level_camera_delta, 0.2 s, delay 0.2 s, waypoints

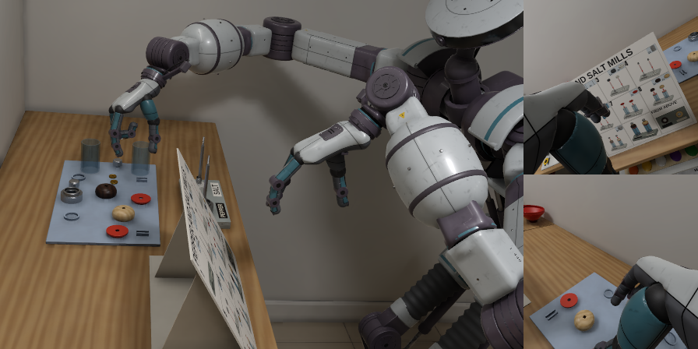R -222 652 1490, 20 93 -32, -85 0 -52, 41, tips 21 15 153, 21 100 155, 9 54 93. L 165 557 1125, 0 100 0, 95 0 31, 119, tips 22 14 152, 30 -130 154, 6 -130 154. Base. Camera 809, 6 42 91, 99 -13 0

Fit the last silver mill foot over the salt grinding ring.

R401544511500470501499t500500500i500500500m500500500 L500500500500500500500 B501500500
